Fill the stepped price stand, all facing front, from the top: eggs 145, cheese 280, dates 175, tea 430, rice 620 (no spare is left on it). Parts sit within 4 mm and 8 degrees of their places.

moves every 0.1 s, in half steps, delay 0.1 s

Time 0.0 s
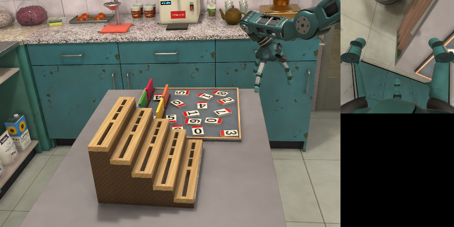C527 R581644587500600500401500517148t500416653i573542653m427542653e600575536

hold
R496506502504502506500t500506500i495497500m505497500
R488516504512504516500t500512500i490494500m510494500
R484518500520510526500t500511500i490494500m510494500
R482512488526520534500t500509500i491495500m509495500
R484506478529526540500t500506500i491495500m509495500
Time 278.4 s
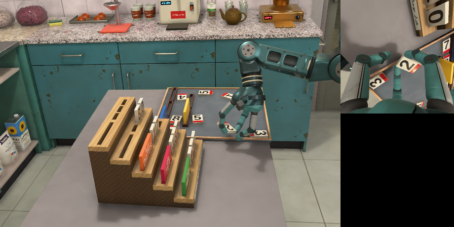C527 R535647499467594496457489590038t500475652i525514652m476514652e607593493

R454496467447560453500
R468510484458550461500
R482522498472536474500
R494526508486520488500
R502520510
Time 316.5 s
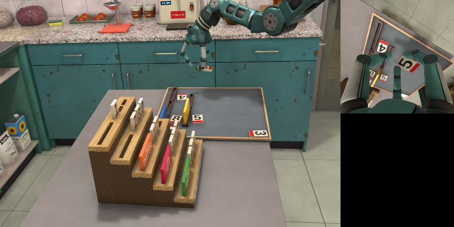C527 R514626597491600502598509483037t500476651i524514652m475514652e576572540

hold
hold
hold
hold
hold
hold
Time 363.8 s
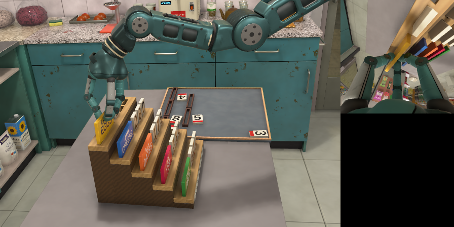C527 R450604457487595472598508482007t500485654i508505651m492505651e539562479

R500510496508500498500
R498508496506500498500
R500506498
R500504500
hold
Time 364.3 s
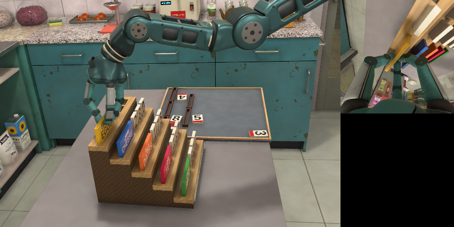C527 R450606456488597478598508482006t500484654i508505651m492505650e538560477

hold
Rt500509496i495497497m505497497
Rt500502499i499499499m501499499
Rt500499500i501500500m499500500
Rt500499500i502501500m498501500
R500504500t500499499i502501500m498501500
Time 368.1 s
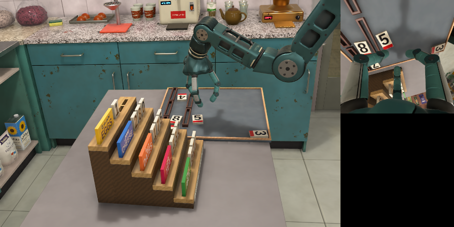C527 R515635535512598484562480424046t500469653i527516653m473516652e576596506

hold
hold
hold
R500510500e500510500
R498526500e500526500
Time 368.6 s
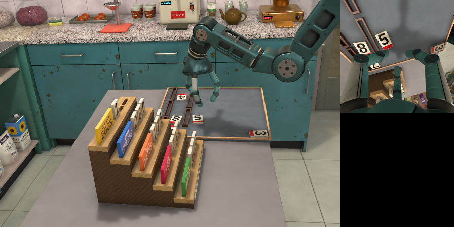C527 R515635535513598484562479424046t500469653i527516653m473516652e576596506

R500540500e500538500
R500544500e502542498
R500542500e502542498
R500534500e498540500
R500516500e498524500
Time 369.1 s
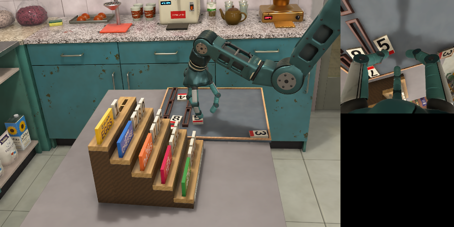C527 R515646535513598484562479424046t500469653i527516653m473516652e576605506

hold
hold
hold
hold
R500510502
R500518502
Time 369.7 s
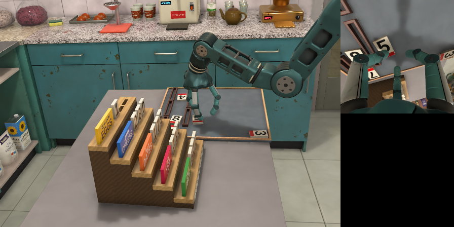C527 R515647535513598484562479424046t500469653i527516653m473516652e576608506

R500518500
R500512500
R502508500
R502508498
R504508488t500498500
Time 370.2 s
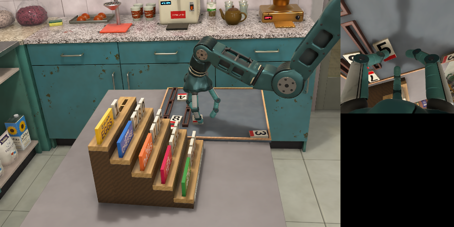C527 R515650535513598484562480424045t500470652i527516653m473516652e577609506

R508508476
R510506468t500497501
R510506464
R510506464
R510506464t500497501
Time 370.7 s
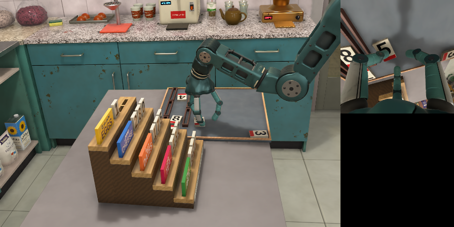C527 R516650530512598485562480424046t500469652i527516653m473516652e579610503

R510506464
R510506462t500498502
R510508462
R510508464
R510508466
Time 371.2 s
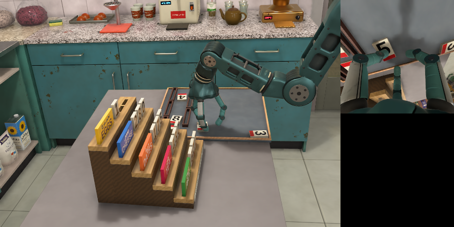C527 R519650520512598485562481424046t500469653i527516653m473516652e582612499

R508508470
R506508482
R504504492
R502498496
R500492498t500497500
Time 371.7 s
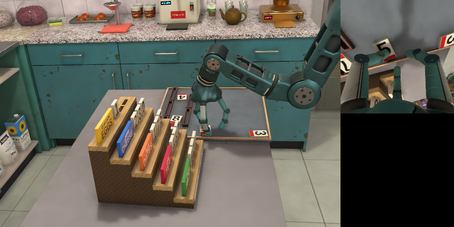C527 R520650515512598485562480424045t500470653i527516653m473516652e584613497

R500486500
R500482502t500500499
R500488500t500502499
R500496500
Rt500501500
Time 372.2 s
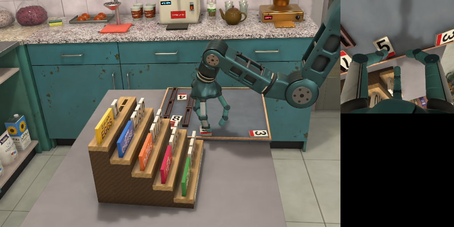C527 R520647515513598484562479424047t500467653i527516653m473516652e583612497

hold
R498498502500498502500
R496496508496490506500
R492494516490480514500
R484492528482466524500
R480494536480458530500
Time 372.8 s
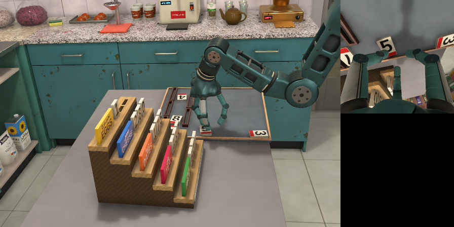C527 R519646516509598481569480430046t500468652i527516653m473516652e584613499

R486510528484468524500
R494526512492484512500
R500520502
hold
hold
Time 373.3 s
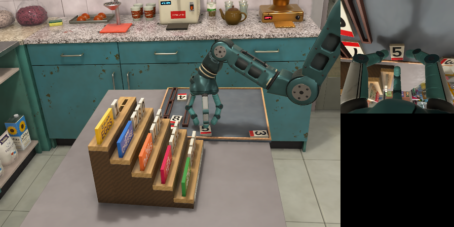C527 R516649522499596471586485450046t500468652i527516653m473516652e587613503

hold
R500510500
R500520498
R500520498
R500514500
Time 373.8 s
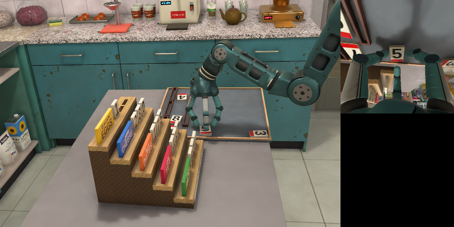C527 R516651521499596471585485450046t500468652i527516653m473516652e588614502

R500510500
R500508500t500503500i497499500m502499500
Rt500505500i496498500m504498500
R502508500
R502508498t500499500i501500500m504498500
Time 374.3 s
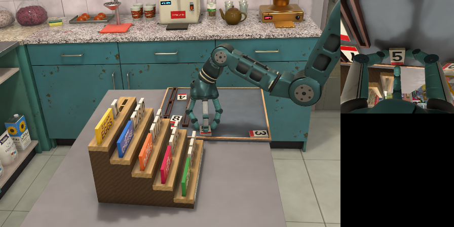C527 R516652522499596471585486450042t500471652i525515652m474515652e588614502

Rt500502499i498499499m502499499
Rt500504498i495497498m504498498
R502506498t500504499
R502500498i495497499
R502492498
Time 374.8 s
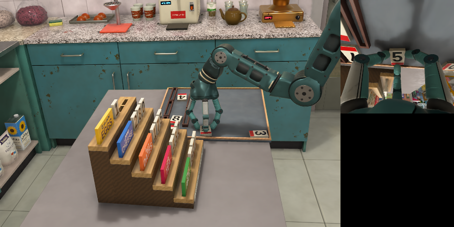C527 R516653522499596471586486450037t500472652i524514652m480512651e588614502

R500484500
R500478500
R500480500
R500486500
R500492500
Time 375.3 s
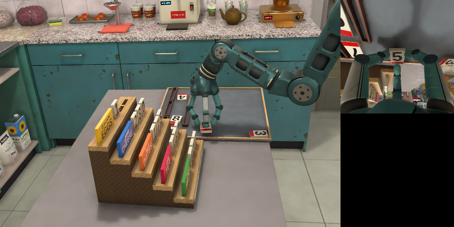C527 R516648521499596471585486450036t500472652i524514652m480512650e588613502

hold
hold
hold
R504494496498514500500
R510488488498534498500
R520486474498560498500
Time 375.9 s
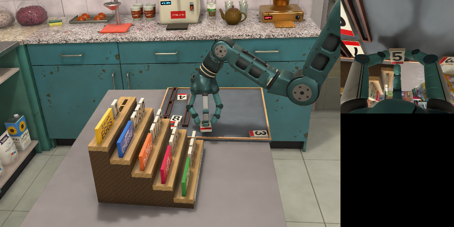C527 R516647521498596470583485447036t500472652i524514652m480512650e588614502

R528484462496582498500
R533486456496594502500
R533492456498596504500
R531508460498590504500
R524522466498576504500
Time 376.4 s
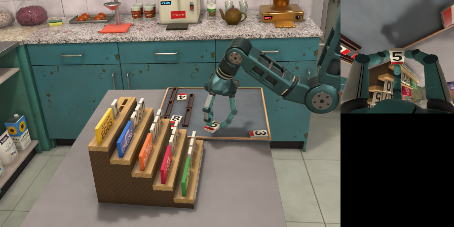C527 R523644512476595478524484404036t500472652i524514652m480512650e598617494

R514532480500544500500
R504534494500516498500
R500526500
R500518500
R500512500
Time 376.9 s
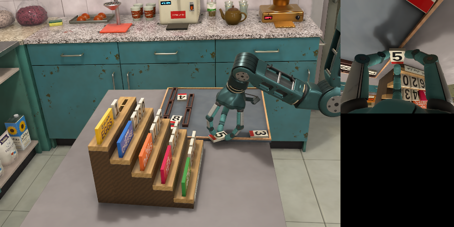C527 R526651507469594488488484402036t500472652i524514652m480512650e604618491

R500512500
R500510500
R500504500
R500490500
R498474506500502498500
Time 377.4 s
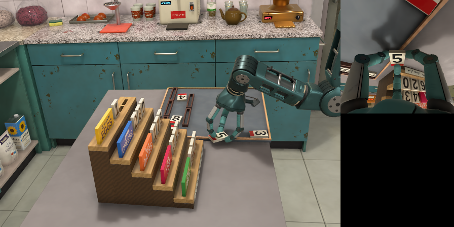C527 R526652507468594488488483402036t500472652i524514652m480512650e604618491

R490464538502512492500
R483462576502520486500
R477474608502528476500
R474490630502534470500
R474496638502536468500
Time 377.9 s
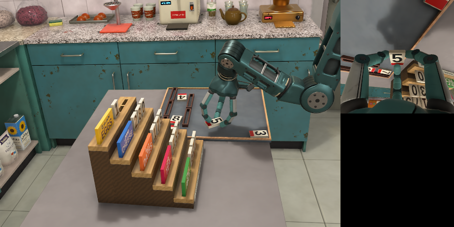C527 R524645522478597493473487405036t500472652i524514652m480511650e589615496

R478496638502534468500
R482498628504530472500
R484500618504528476500
R485508598504522484500
R483522572506512492500
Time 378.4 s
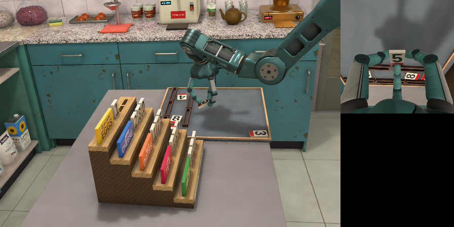C527 R519644558504600497443500418036t500472652i524514652m480511650e564598516

R483528540504506498500
R484524516
R488512502502500502500
R490498498
R488488500502500504500
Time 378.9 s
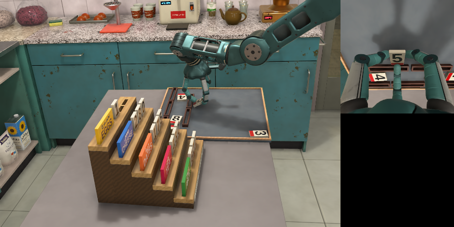C527 R515650569508600498438504422036t500472652i524514652m480511650e557588523

R486482502502500504500
R484480502502500504500
R482482502500500506500
R478486502500500506500
R476490504
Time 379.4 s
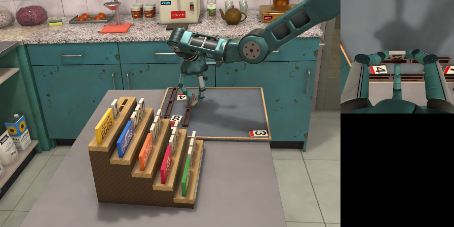C527 R511645569504600500438502422036t500472652i524514652m480511650e555587523

R476496504500500504500
R476500504
R476502504502500504500
R480502502
R488492502
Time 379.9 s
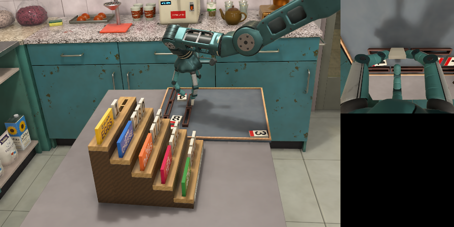C527 R504643570500600500438500422036t500472652i524514652m480511650e551581525

R494478502
R494462498500504504500
R490450492500512512500
R478456478504530530500
R464472462505550552500
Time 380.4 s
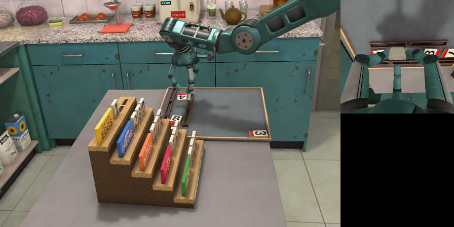C527 R501636570496600501435498424036t500472652i524514652m480511650e550580524

R459484447505560564500
R457488441505564568500
R459488441501566566500
R461484439495566562500
R463480440487566556500
